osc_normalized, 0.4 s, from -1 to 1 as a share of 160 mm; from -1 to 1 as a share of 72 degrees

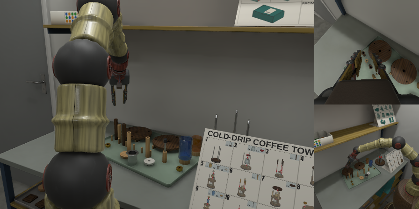R 801 184 1060, 46 18 -87, 36 -93 0, 36. Base. Camera -361 -225 1397, 94 17 -28, 19 -98 2

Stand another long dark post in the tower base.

[0.112, 0.176, -0.328, 0.005, -0.003, 0.115, 0.46, 0.000, 0.000, 0.000]
